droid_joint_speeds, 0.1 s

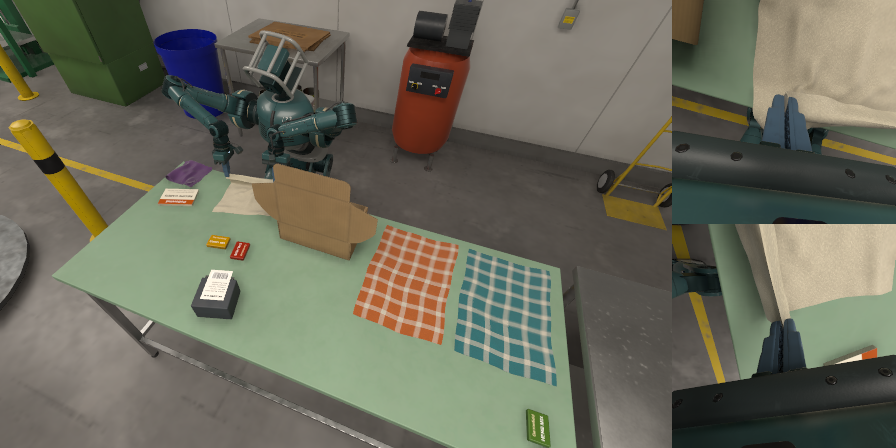R joints 131 38 -119 124 -72 68 153, 378 -125 892, 15 4 -99, 96 23 15, 2. L joints 138 32 -118 132 106 -67 95, 344 107 905, 26 3 -97, 9 -100 -1, 2. Torso joints 246. Base. Camera 1314 737 1857, -64 -23 -74, -36 93 2

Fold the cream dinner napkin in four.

[-0.19, -0.20, 0.03, -0.48, -0.03, -0.01, -0.24, 0.98, -0.18, 0.04, -0.10, -0.41, -0.08, -0.06, -0.22, 0.99, 0.001, 0.000, 0.000, 0.00]
